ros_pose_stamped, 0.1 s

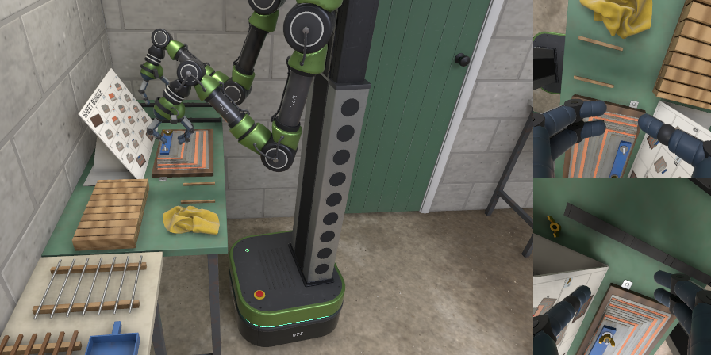R 488 -401 936, -10 -3 -99, -91 -41 10, 74, tips 0 -46 145, 12 45 146, -12 45 146. L 444 76 980, 1 0 -100, 100 3 1, 33, tips 0 25 129, 12 -24 131, -12 -24 130. Base. Camera 437 1182 1583, -22 -80 -56, -97 24 5
right_pose: {position: {x: 0.4880, y: -0.4012, z: 0.9360}, orientation: {x: 0.838, y: -0.544, z: -0.034, w: 0.038}}
right_gripper: {position: 0.0745}
right_thumb: {thumb_x: 0.0000, thumb_y: -0.0462, thumb_z: 0.1453}
right_index: {index_x: 0.0115, index_y: 0.0453, index_z: 0.1463}
right_middle: {middle_x: -0.0115, middle_y: 0.0454, middle_z: 0.1464}
left_pose: {position: {x: 0.4436, y: 0.0760, z: 0.9795}, orientation: {x: 0.695, y: 0.719, z: 0.003, w: 0.001}}
left_gripper: {position: 0.0325}
left_thumb: {thumb_x: 0.0000, thumb_y: 0.0255, thumb_z: 0.1293}
left_index: {index_x: 0.0115, index_y: -0.0243, index_z: 0.1307}
left_middle: {middle_x: -0.0115, middle_y: -0.0239, middle_z: 0.1303}
base: {forward: 0.0000, left: 0.0000, turn_left: 0.000}

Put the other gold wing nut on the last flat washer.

right_pose: {position: {x: 0.5258, y: -0.4535, z: 0.9279}, orientation: {x: 0.874, y: -0.484, z: -0.031, w: 0.044}}
right_gripper: {position: 0.0743}
right_thumb: {thumb_x: 0.0000, thumb_y: -0.0461, thumb_z: 0.1451}
right_index: {index_x: 0.0115, index_y: 0.0452, index_z: 0.1463}
right_middle: {middle_x: -0.0115, middle_y: 0.0453, middle_z: 0.1465}
left_pose: {position: {x: 0.4438, y: 0.0760, z: 0.9794}, orientation: {x: 0.695, y: 0.719, z: 0.003, w: 0.001}}
left_thumb: {thumb_x: 0.0000, thumb_y: 0.0256, thumb_z: 0.1292}
left_index: {index_x: 0.0115, index_y: -0.0241, index_z: 0.1308}
left_middle: {middle_x: -0.0115, middle_y: -0.0240, middle_z: 0.1302}
base: {forward: -0.0001, left: -0.0003, turn_left: 0.000}
